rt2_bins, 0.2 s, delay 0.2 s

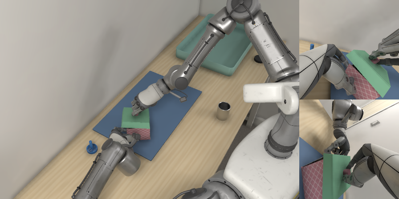R 600 18 928, 46 24 -85, -5 97 25, 8, tips 16 33 134, 17 65 135, 7 48 67, -11 47 60. L 584 76 863, 27 -80 -53, -95 -32 1, 17, tips 15 -24 122, 19 -67 123, 7 -47 76, -11 -45 67. Base. Camera -59 542 1850, 52 -47 -71, -68 -74 -1

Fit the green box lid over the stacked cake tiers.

0 128 128 128 128 128 128 255 128 128 128 128 128 128 128 128 128 128 128 128 128 128 128 128 128 128 212 128 128 128 128 127 128 128 128 128 128 129 129 128 128 128
